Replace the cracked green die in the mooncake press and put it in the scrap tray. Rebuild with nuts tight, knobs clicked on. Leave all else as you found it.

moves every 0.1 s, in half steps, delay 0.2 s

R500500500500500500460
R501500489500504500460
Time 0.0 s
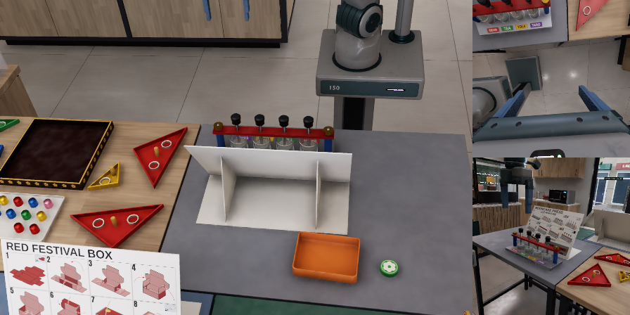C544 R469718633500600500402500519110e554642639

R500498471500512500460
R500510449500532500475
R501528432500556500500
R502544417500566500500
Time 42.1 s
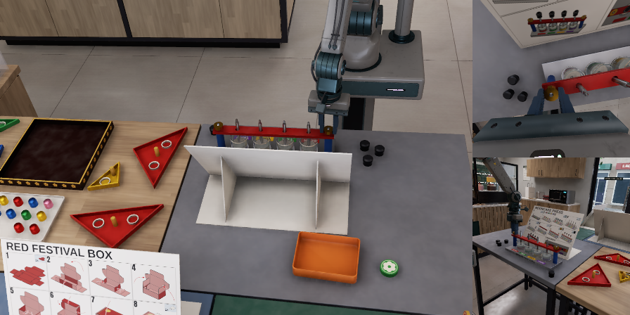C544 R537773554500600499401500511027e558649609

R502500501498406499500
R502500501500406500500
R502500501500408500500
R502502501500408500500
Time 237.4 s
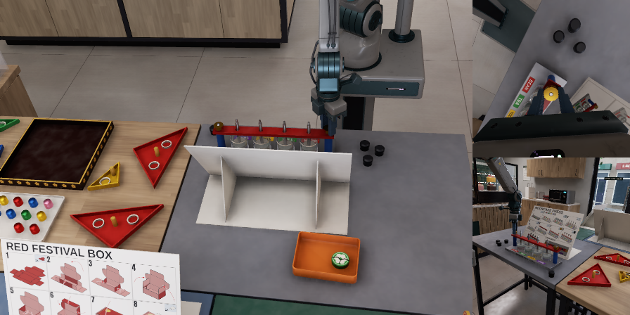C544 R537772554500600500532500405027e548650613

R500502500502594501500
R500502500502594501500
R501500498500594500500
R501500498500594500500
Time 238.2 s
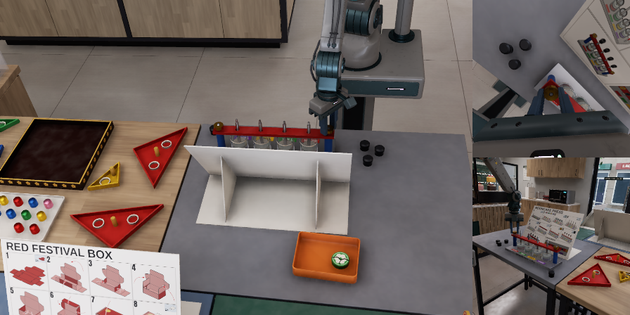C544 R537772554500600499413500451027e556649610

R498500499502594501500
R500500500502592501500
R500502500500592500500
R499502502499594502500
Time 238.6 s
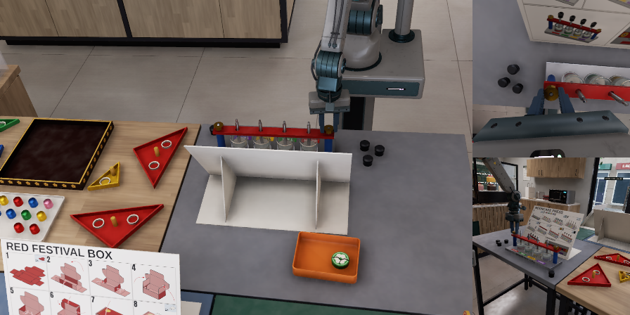C544 R537772554500600499402500518027e560649609

R499500502499594502500
R499500502500592500500
R499500502502592501500
R499500502502592501500
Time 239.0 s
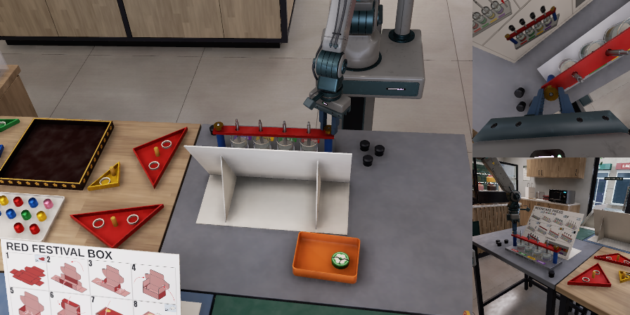C544 R537772554499600499436500577027e564649607

R499500502500592500500
R499502502500592500500
R498502504500594500500
R499502502500594500500
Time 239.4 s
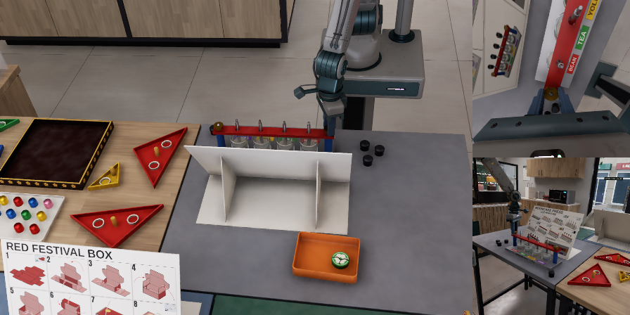C544 R538772554500600499499501600027e569649605

R501502503500592500500
R501502503499592502500
R500500504499592502500
R500500504500592500500
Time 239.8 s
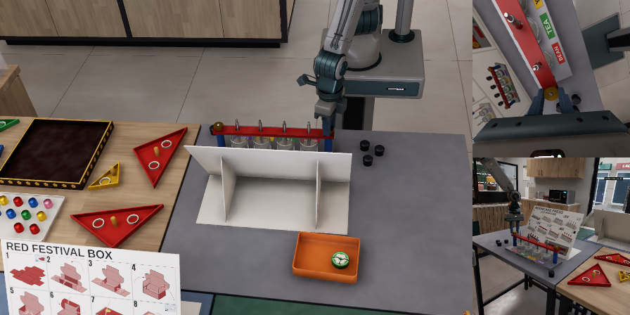C544 R538772554500600500563500578027e573650603

R501500503500592500500
R501500503500578500500
R501500503500544500500
hold
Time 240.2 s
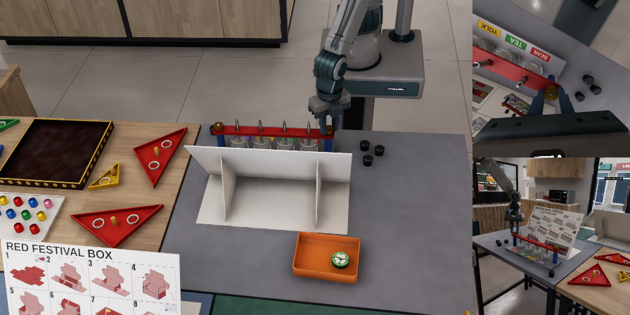C544 R537772554500600500598500521027e578652601

hold
R501500503500450500512
R499500502501400498500
R499500502501378498500
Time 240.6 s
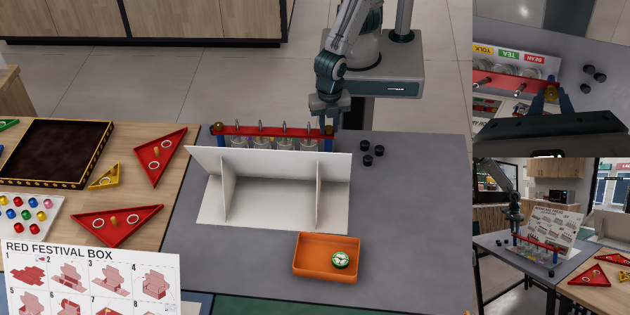C544 R537772554500600500599500513027e578652601

R497500501500378500500
R498498499500378500500
R498498499500380500500
R498500499501380498500
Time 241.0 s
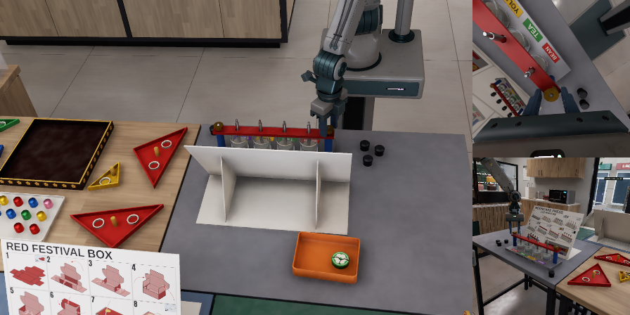C544 R537772554500600500553500585039e571650604

R500500500501380498500
R500500500501380498500
R500500500501380498500
R500500500501380498500
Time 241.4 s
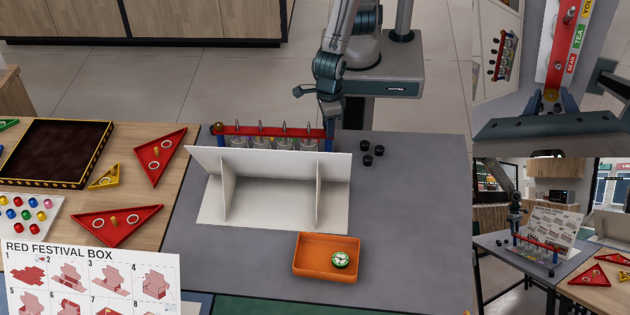C544 R537772554500600500467500594039e565649606

R500500500499380497500
R500500500498378499500
R500500500500378500500
R500500500500380500500
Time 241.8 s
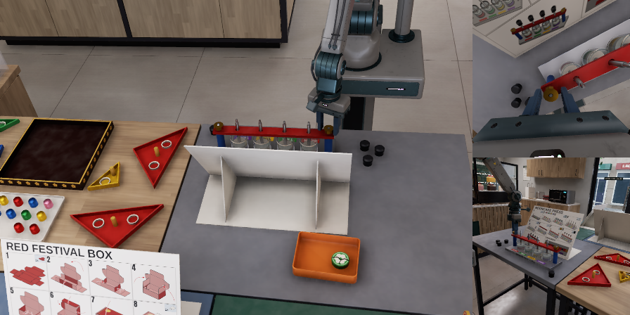C544 R537772554500600500406500533039e560649608

R500500500501380498500
R500500500499380497500
R500500500499380497500
R502500501500380500500
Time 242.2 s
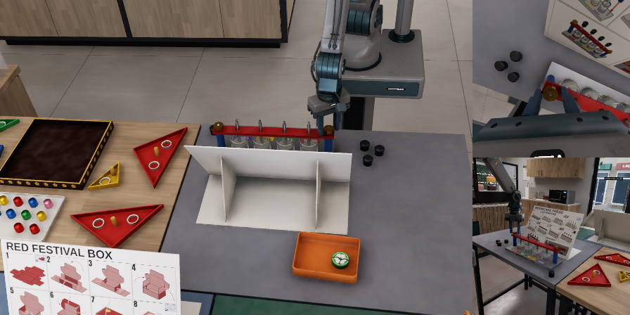C544 R537772554500600501416500446039e554649610

R500500500500380500500
R500500500498380499500
R500500500499380497500
R500500500498380499500
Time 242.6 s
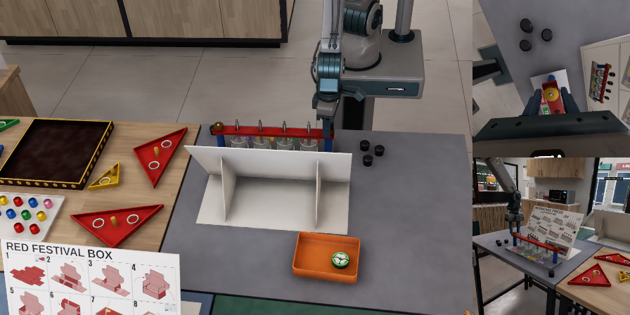C544 R537772554500600501489500401039e549650612

R500500500498388499500
R500500500500428500500
R500500500
R500500500500496500500
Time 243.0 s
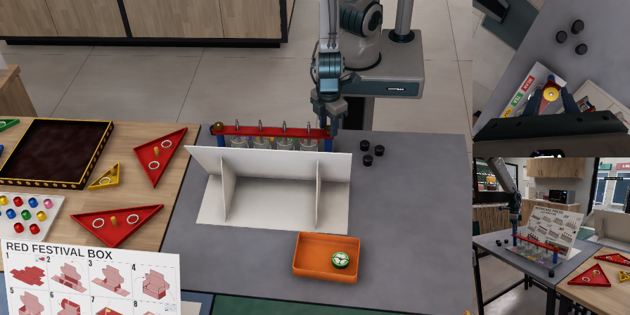C544 R537772554500600500566500425039e544650614

hold
R500500500
R501500498500508500461
R500500500500540500500
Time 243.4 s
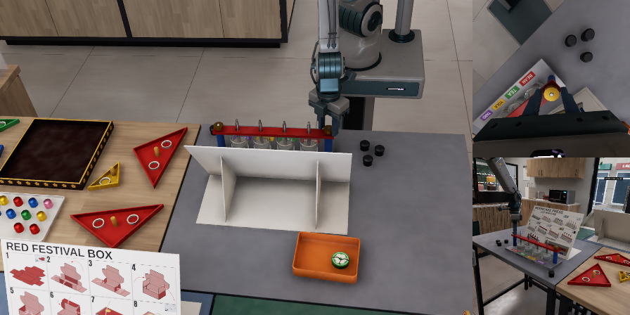C544 R537772554500600500570500428039e544651614

R499500502500572500500
R500500500500588500500
R500500500502592501500
R500500500502594501500
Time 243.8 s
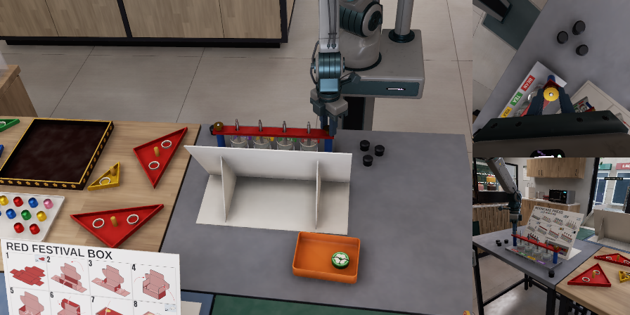C544 R537772554500600500540500408028e547650613

R500500500502594501500
R500500500502592501500
R500500500500592500500
R500500500500592500500
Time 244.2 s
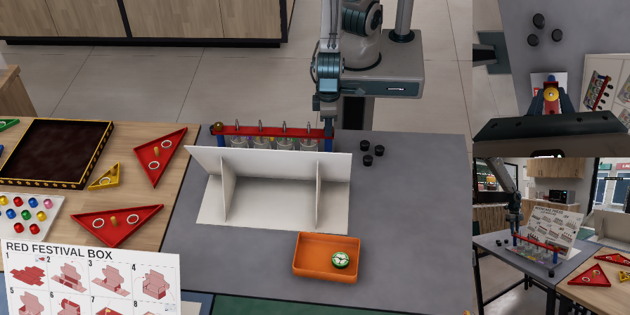C544 R537772554500600500472500404028e551649611

R498500499500592500500
R498500499499592502500
R498500499501592503500
R498500499500594500500
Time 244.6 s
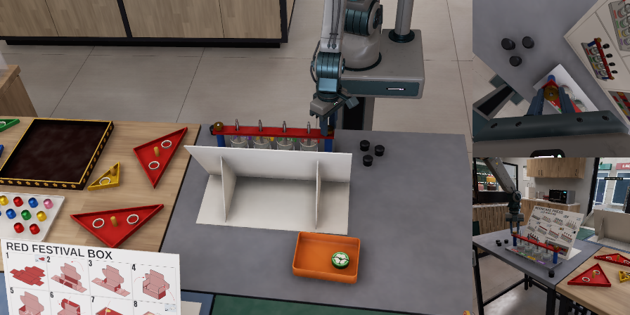C544 R537772554500600500417500444028e555649610

R498498499499594502500
R498498499501592503500
R498498499501592503500
R498498499499592502500
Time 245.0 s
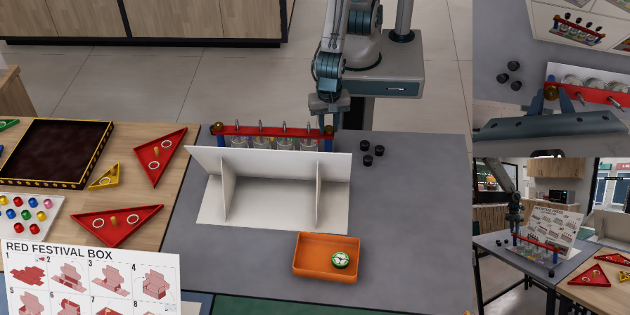C544 R537772554500600500400500510028e560649608

R498498499499592502500
R497498501499592502500
R499498502500592500500
R499498502502594501500
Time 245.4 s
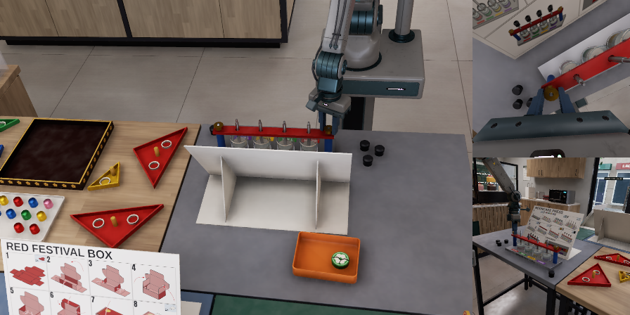C544 R537772554499600500429500570028e564649607

R499498502502594501500
R499498502500592500500
R499498502500592500500
R499498502499592502500
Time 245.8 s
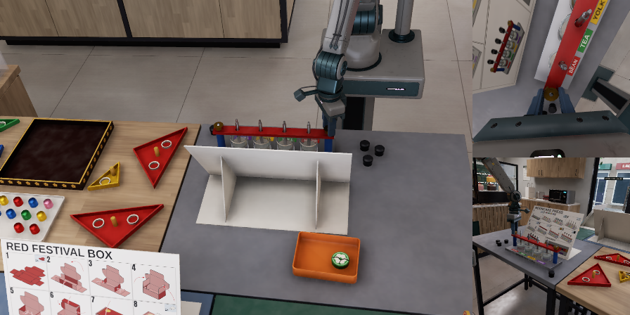C544 R537772554500600500490500600028e568650605

R499498502499592502500
R499498502500592500500
R499498502500594500500
R499496502499594502500
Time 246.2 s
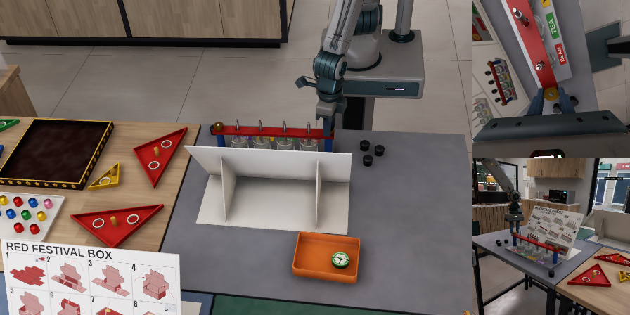C544 R538772554500600500556500583028e572650603

R499496502499592502500
R499496502500590500500
R499496502500562500500
hold
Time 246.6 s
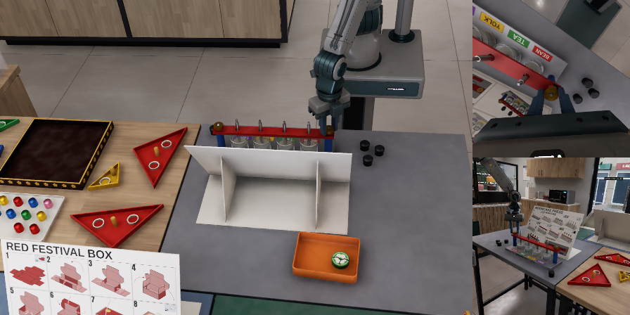C544 R537772554500600499596500529028e577652601

hold
R499496502502450501511
R499496502502400501500
R497498501500380500500
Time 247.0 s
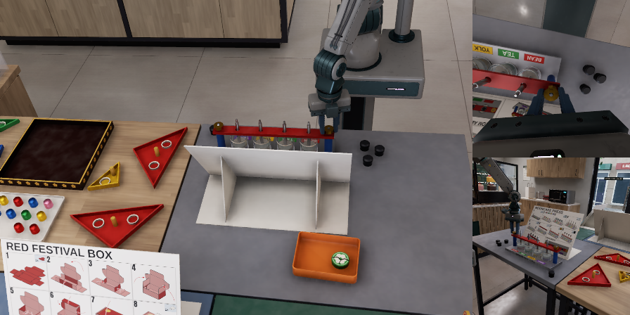C544 R537772554500600500599500514033e577651601

R498502499500380500500
R498500499502380501500
R498500499503380499500
R500500500501380498500
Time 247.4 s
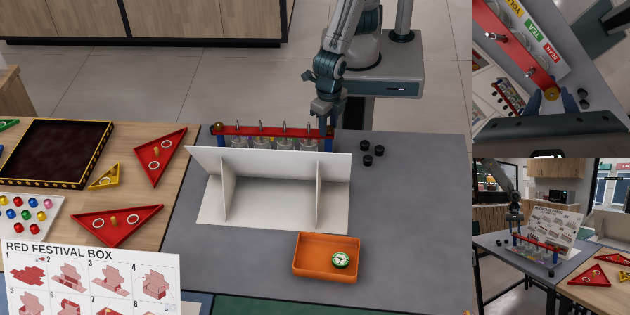C544 R537772554500600500553500585039e571650604

R500500500501380498500
R500500500501380498500
R500500500501380498500
R500500500501380498500
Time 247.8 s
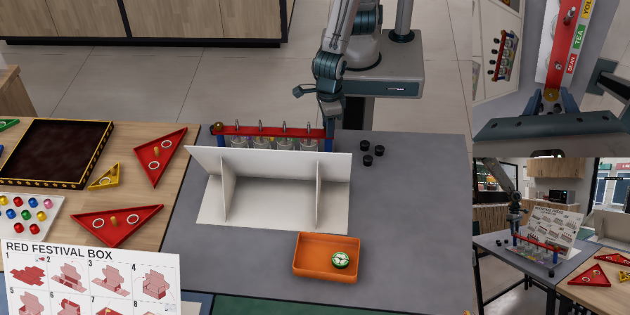C544 R537772554499600500467499594039e565649606

R500500500501380498500
R500500500500380500500
R500500500498380499500
R500500500501380498500
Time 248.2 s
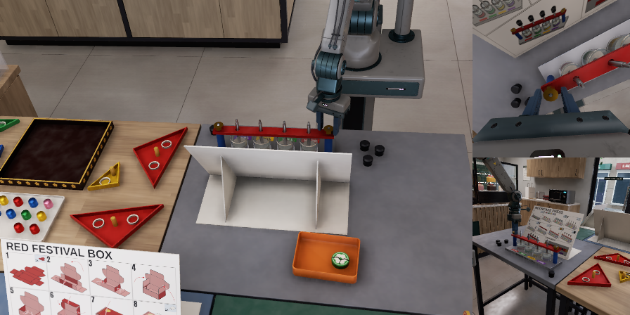C544 R537772554500600501406499533039e560649608

R500500500501380498500
R500500500501380498500
R501500503498380499500
R500500500498380499500
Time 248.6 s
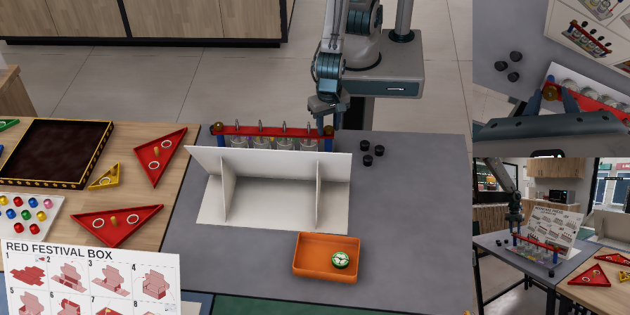C544 R537772554500600500415500447039e554649610

R500500500501380498500
R500500500501378498500
R500500500500378500500
R500498500498380499500
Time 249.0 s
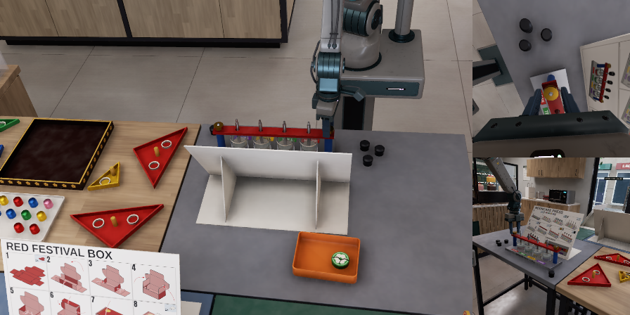C544 R537772554500600501489501401039e549650612

R500498500499388497500
R500500500500430500500
R500500500500474500500
R503500499
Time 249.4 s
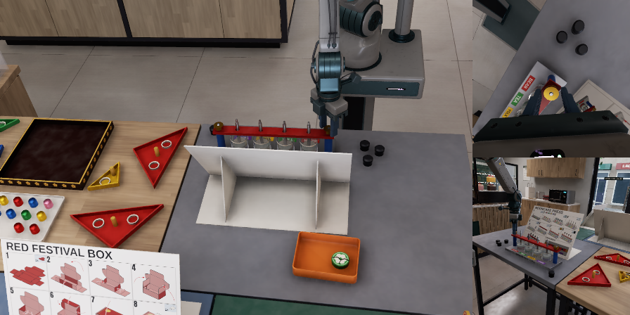C544 R537772554500600500566501425039e544650614

hold
R500500500500508500461
R500500500500540500500
R500500500500574500500
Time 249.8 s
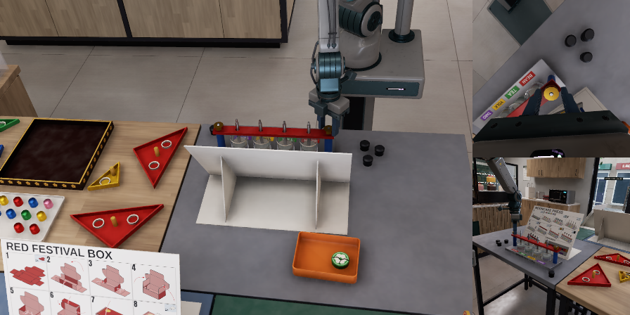C544 R537772554500600501569501428039e544651614

R500500500499590502500
R500500500501592503500
R500500500502592501500
R500500500500592500500
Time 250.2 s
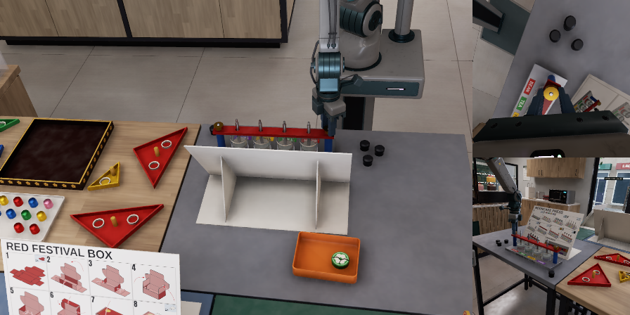C544 R537772554499600500523500403029e548650612

R500500500500592500500
R500500500500592500500
R498500499501592503500
R498500499501594503500
